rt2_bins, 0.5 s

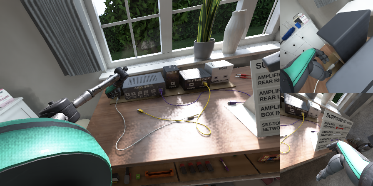R 536 -40 197, 0 0 -100, 100 0 0, 96, tips 15 -12 123, 21 106 124, 4 106 125, -13 107 122, -28 104 102. L 436 676 43, 7 8 -99, 50 -86 -3, 29, tips 15 -25 124, 24 -69 125, 6 -69 125, -10 -40 66, -22 -39 60. Base. Head 46 25. Camera 167 67 463, 52 65 -55, 70 -70 -16

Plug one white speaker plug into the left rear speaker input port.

0 128 128 128 128 128 128 0 128 128 128 128 128 128 128 128 128 128 128 128 128 128 128 130 129 112 128 128 129 176 128 128 128 128 128 128 128 128 128 128 128 128 128 128 128 128 128 128 128 128
